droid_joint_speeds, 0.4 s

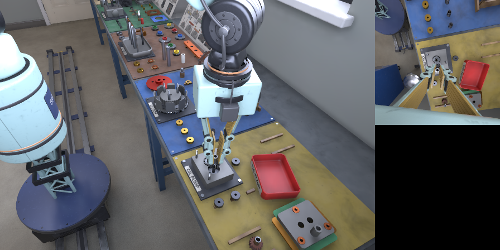R joints 49 43 97 0 41 -121, 569 -611 102, 0 0 -100, 95 -30 0, 12. Torso joints 152. Camera 344 -944 584, 29 66 -69, 92 -40 0

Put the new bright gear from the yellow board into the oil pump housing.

[0.00, 0.02, 0.01, 0.00, -0.03, 0.00, 0.96, 0.000]
